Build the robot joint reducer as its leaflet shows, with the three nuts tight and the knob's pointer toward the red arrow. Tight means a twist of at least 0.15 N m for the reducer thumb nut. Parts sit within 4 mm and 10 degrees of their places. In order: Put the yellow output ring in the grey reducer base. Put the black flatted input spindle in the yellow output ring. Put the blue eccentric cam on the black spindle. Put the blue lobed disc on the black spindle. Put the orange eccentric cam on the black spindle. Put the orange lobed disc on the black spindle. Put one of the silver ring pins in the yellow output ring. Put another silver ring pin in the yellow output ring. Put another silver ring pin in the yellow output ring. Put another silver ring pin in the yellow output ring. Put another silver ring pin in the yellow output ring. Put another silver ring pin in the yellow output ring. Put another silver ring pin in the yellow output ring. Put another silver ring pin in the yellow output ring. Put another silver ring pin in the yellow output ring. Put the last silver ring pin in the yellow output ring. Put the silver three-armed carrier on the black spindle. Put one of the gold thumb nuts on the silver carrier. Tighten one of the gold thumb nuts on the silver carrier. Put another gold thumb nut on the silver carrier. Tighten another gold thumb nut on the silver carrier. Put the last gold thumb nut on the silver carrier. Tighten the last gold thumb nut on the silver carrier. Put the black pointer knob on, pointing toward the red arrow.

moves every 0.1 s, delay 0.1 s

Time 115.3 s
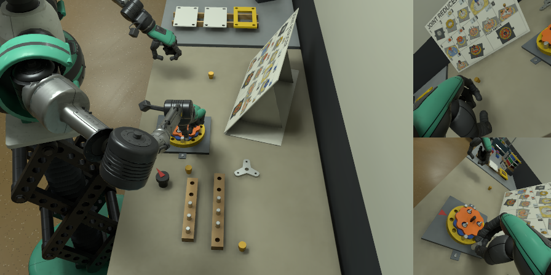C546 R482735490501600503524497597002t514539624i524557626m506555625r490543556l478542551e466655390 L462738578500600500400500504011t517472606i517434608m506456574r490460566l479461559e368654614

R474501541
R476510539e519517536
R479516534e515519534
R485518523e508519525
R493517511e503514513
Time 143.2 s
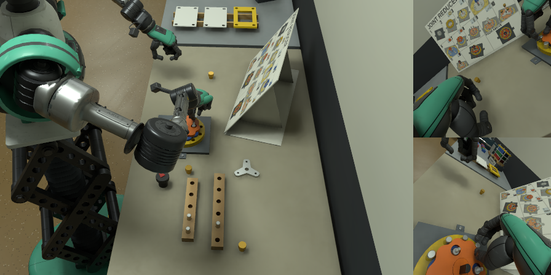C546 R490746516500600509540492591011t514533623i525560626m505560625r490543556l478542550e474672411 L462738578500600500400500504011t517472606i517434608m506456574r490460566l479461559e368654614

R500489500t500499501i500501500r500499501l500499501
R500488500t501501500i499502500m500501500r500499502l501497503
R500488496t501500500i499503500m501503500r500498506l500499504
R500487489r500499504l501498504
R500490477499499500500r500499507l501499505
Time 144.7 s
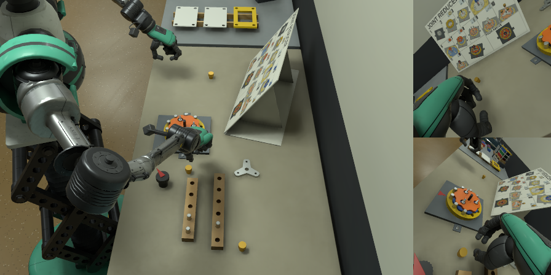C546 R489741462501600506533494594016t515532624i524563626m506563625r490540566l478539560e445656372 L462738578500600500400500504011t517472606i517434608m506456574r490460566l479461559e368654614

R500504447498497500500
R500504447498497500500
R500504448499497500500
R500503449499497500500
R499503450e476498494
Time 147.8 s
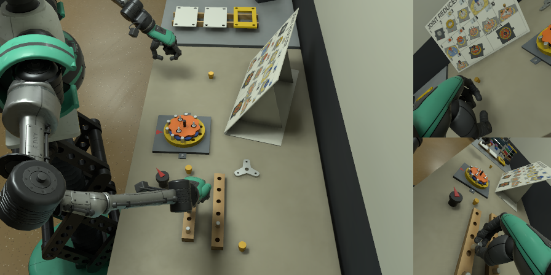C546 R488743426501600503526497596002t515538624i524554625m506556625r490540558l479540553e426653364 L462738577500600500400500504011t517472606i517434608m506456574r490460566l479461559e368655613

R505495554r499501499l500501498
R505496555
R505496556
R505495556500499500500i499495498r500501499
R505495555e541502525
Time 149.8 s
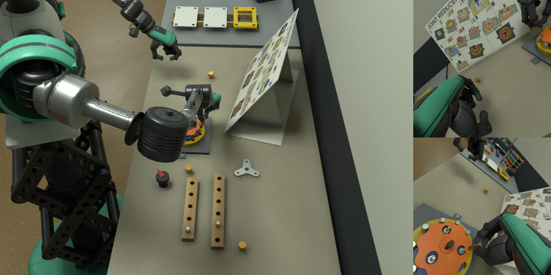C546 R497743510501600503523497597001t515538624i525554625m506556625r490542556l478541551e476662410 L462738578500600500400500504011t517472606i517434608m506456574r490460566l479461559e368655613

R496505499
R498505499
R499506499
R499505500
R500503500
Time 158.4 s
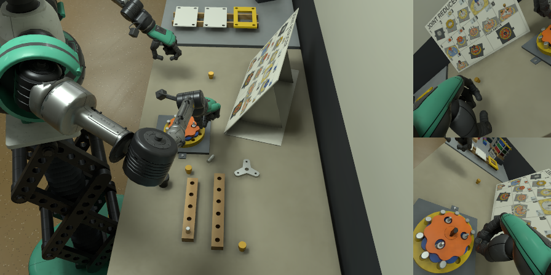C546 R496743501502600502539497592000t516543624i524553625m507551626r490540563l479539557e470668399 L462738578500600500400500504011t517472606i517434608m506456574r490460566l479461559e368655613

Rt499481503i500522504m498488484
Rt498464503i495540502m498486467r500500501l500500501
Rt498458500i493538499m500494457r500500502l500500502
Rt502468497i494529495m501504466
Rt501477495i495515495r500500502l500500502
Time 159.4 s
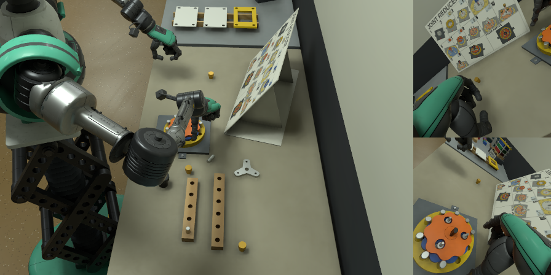C546 R496743501502600503539497592068t515488623i515601625m506543574r490540566l479539560e470668399 L462738578500600500400500504011t517472606i517434608m506456574r490460566l479461559e368655613

R502501488503481490500t500516498i500491500
R502504484503475487500t500513491i500494498
R503505484503475487500t501513483i500493490e498483492
R503504485503477489500t501509486i501489483e499485495
R504504487503479489500t501510491i501489484e494498491
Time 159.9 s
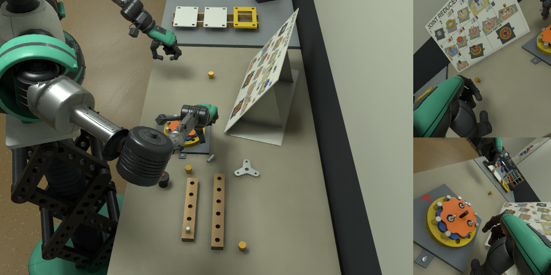C546 R498744494519597512500488599036t516513612i515585620m506543574r490540566l479539560e468662394 L462737577500600500400500504011t517472606i517434608m506456574r490460566l479461559e368655613

R503505487503479489500t501511497i501490491e487516487
R502505486503477488500t501510499i501490498e483525486
R503505485503475487500t501508500i501489500e484522488
R504506483504472486500t499498499i500499499m500500499l500500499e486519491
R505508482504470485500t499494500i500499500m500501500e490515495
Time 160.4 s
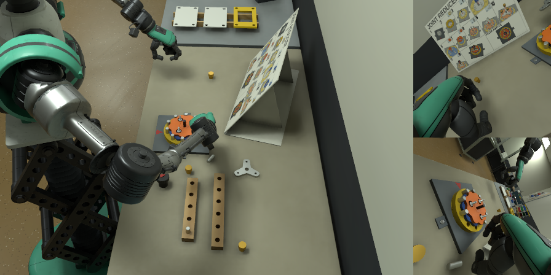C546 R500746486533589530451489587014t517526607i517568608m506543574r490540566l479539560e460670388 L462738577500600500400500504011t517472606i517434608m506456574r490460566l479461559e368655613

R505513481504470484500t500498500i500498500e494513499
R505515483504473485500t501503500e498511503
R504514487503479489500l501500501
R502511492502487493500t500505500
Rt500501500i501497499l501500500
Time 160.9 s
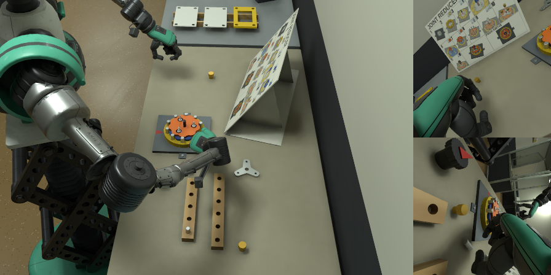C546 R503753479535579550419500558014t517526606i517567608m506544574r490540566l479539560e458675388 L462738578500600500400500504011t517472606i517434608m506456574r490460566l479461559e368655613

Rt500499500i500499500
Rt500499500
R500500500t500502499i500497499m500500499r500500499l500500499
R501503499t500501500i500500499m501500500r500501500l499500500
R502508498t500502500r500501500
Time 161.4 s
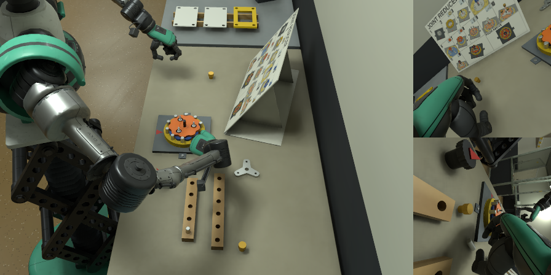C546 R503753478535579550418500557012t517527606i518564608m506544574r490540566l479539559e459676388 L462738578500600500400500504011t517472606i517434608m506456574r490460566l479461559e368655613

R502512498i500501500m500500501l500500501
R502513498
R501512499r500499500
R500511500
R499508500
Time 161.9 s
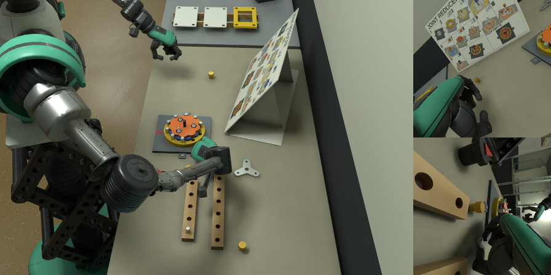C546 R504760477535579550418500557011t517529606i518565607m506544574r490540566l479539560e459679390 L462738578500600500400500504011t517472606i517434608m506456574r490460566l479461559e368655613

R499504500
hold
Ri500501501
Rt501504500i500497501
Rt501505500i500496501
hold
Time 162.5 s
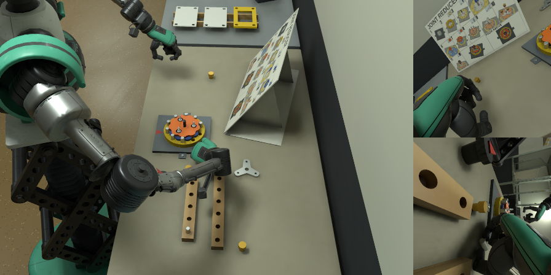C546 R503761478535579550418500557009t517530606i518564607m506544574r490540566l479539560e459680391 L462738578500600500400500504011t517472606i517434608m506456574r490460566l479461559e368655613

Ri500496500
Ri500495500
Rt500501500
Rt500502501i500496501
Rt500503501i500496501
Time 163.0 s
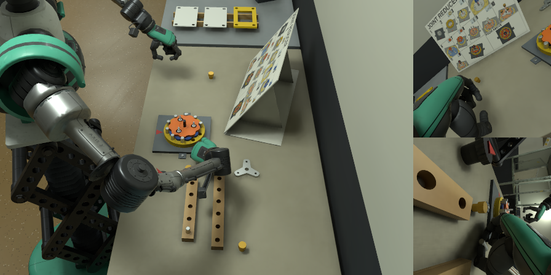C546 R503761478535579550418500557002t517534606i518560607m506544574r490540566l479539560e459680391 L462738578500600500400500504011t517472606i517434608m506456574r490460566l479461559e368655613

Rt500501501i500501501
Rt500500499i500499499m500500499l500500499
R501504499t501502498i501496498m500500497r500501498l500500498
Rt501504497i501494497r500500497l501500497
Ri501495498m500500497r500500497
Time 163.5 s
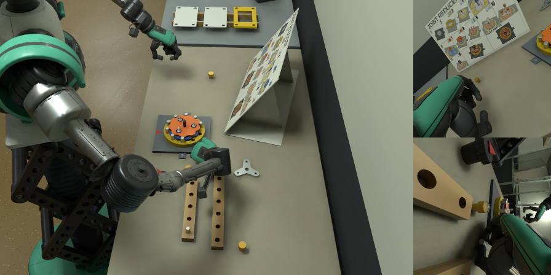C546 R503761478535579550418500557001t517535605i518559607m506544572r490540564l479539558e459680391 L462738578500600500400500504011t517472606i517434608m506456574r490460566l479461559e368655613

Ri501495498m500500497r500500497l501501497
Rm500500497r500500497
Rm500500497r500500497l500500498
Rm500500497r500500497l500500498
hold
Rm500500497r500501497l500501498
hold
Rm500500497l500501498
R500502498m500501498r499501499
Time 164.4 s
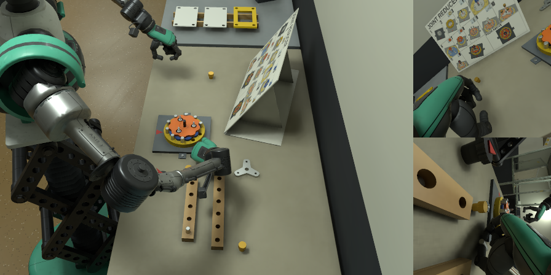C546 R503761478535579550418500557001t517535605i519559606m506544564r490541557l479541552e459680391 L462738578500600500400500504011t517472606i517434608m506456574r490460566l479461559e368655613

R500500498
R500497499
R500494500t501505498r500502499l500501499
R500491500t501503499i501496499
R500490500t500501500i500498500r500501500l500500501
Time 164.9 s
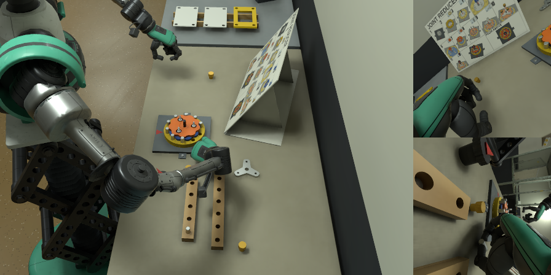C546 R503759478535579550418500558001t518535606i519558607m506545563r490543556l478542551e458679390 L462738577500600500400500504011t517472606i517434608m506456574r490460566l479461559e368655613

R500490500499501501500m500500502r500499502
R500489500499502503500t500502499m500499503l501499502
R500489499498505507500t500503499i500498499r500499502l501499502
R500492499496510515500e506493503
R500495500494515522500
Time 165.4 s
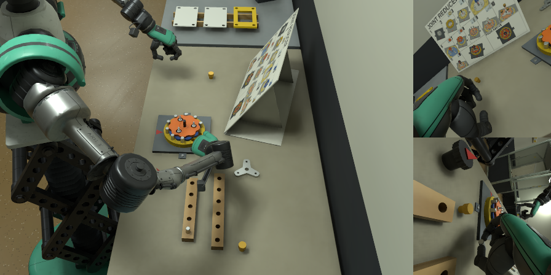C546 R503754477530585544424493564001t517535606i518558608m506544566r490542559l479541553e459676389 L462738578500600500400500504011t517472606i517434608m506456574r490460566l479461559e368655613

R500497500493517525500
R500498499492517526500
R501497499492517526500
R501498498492518526500
R500498498493518526500e507499508
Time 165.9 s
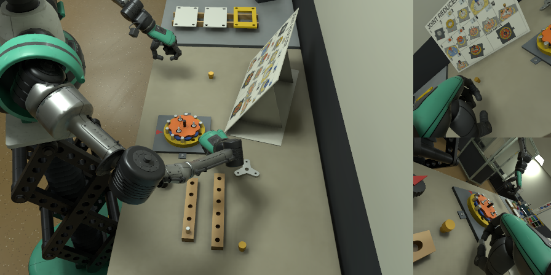C546 R502753476496596528457473586001t517535606i518558608m506544566r490542559l479541553e463676394 L462738578500600500400500504011t517472606i517434608m506456574r490460566l479461559e368655613

R500498498493517525500
R501498498492517525500
R501499498492518526500
R501500498493518526500
R500500497493517525500
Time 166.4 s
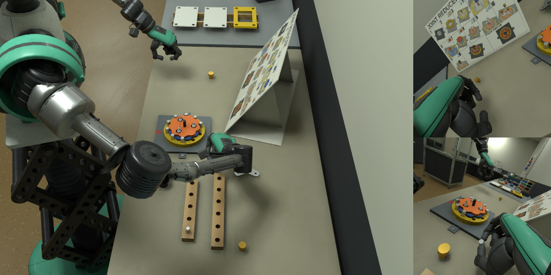C546 R501752475462590523497474597001t517535606i518558608m506544566r490542559l479541553e465676397 L462738578500600500400500504011t517472606i517434608m506456574r490460566l479461559e368655613

R500500497492517525500e497510503
R499500497492518525500
R498501497493517525500e495511502
R500502497494514521500
R499507498496509514500
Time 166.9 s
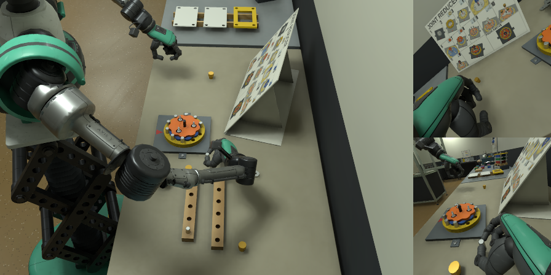C546 R500751474433568530535494593001t517535606i518558608m506544566r490542559l479541553e464681399 L462737578500600500400500504011t517472606i517434608m506456574r490460566l479461559e368655613

R500508499498505507500e497510503
R500505500e497507501
hold
hold
R499500500500500500500
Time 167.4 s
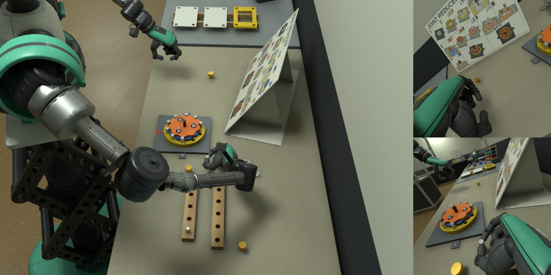C546 R500753473429562532542500591001t517535606i518558608m506544566r490542559l479541553e463684401 L462738578500600500400500504011t517472606i517434608m506456574r490460566l479461559e368655613

hold
hold
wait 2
R499503500501500498500
R499507500501500496500
hold
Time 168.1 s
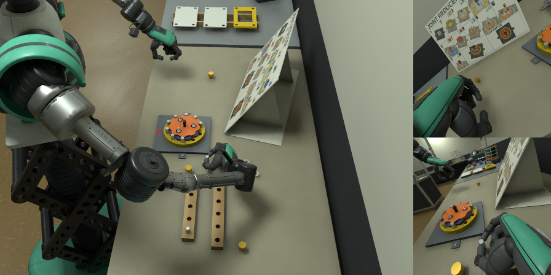C546 R499755473430563533542499591001t517535606i518558608m506544566r490542559l479541553e463685400 L462738578500600500400500504011t517472606i517434608m506456574r490460566l479461559e368655613

R500502500
hold
hold
hold
R500501500
hold
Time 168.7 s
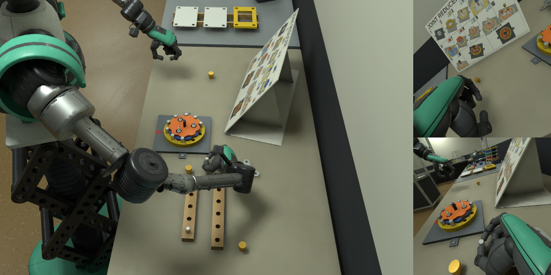C546 R499756473431564533542498591001t517535606i518558608m506544566r490542559l479541553e463685401 L462738578500600500400500504011t517472606i517434608m506456574r490460566l479461559e368655613

hold
hold
hold
R500500499
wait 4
R500501500
hold
R500501500
Rt500502499i500497499m500500501
hold
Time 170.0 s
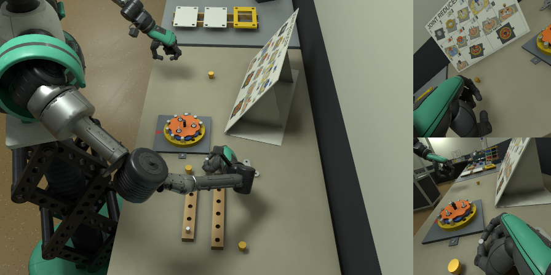C546 R499756473431564533542498591001t518535606i518558608m506544566r490542559l479541553e463685401 L462738578500600500400500504011t517472606i517434608m506456574r490460566l479461559e368655613

Rt501503499i501496498
R500500500t500503499m500501499
R501499499t500502499i500498499
Rt500501500i500499500m500499500
Rt500499500i500501500m500499501
Rt500498500i500502500
Rt500497501i500502500
Rt500497500i500503500
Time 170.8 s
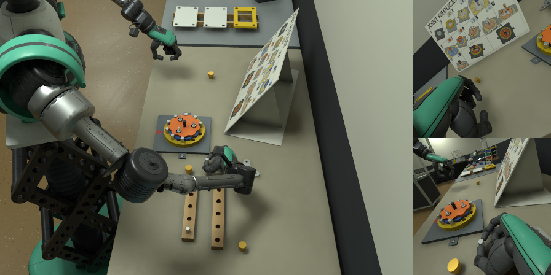C546 R500756473431564533542498591003t518533606i518560608m506543567r490542559l479541553e463685401 L462738578500600500400500504011t517472606i517434608m506456574r490460566l479461559e368655613

Rt500499500i499503500m500500502r500500502l500500502
Rm500500505r500499504l500499504
Rm500500506r500499505
Rt500499500m500500505r500499504l501499503
Rt500497500i500502500l500500502
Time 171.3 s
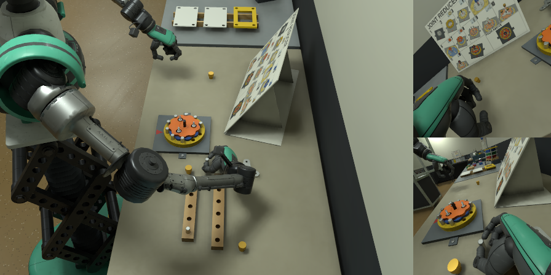C546 R500756473431564533542498591006t518532606i518563608m506543572r490541563l478539557e463685401 L462738578500600500400500504011t517472606i517434608m506456574r490460566l479461559e368655613

Rt499493500i499506500r500500502l500500502
hold
Rm500500501
Rt500499500i500501500
Rl501500500
R501499500
R504496498
